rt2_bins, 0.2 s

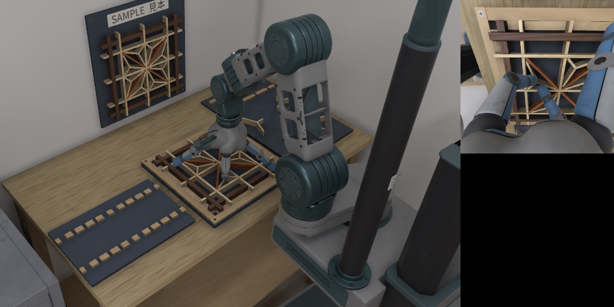R 383 149 853, 0 0 -100, 78 -62 0, 8, tips 0 -14 158, 129 0 133, 0 14 158, -126 0 136. Base. Camera -408 785 1759, 59 -49 -64, -60 -80 5

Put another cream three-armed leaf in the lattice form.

0 131 124 140 128 128 130 241 128 128 128 128 128 128 128 128 128 128 128 128 128 128 128
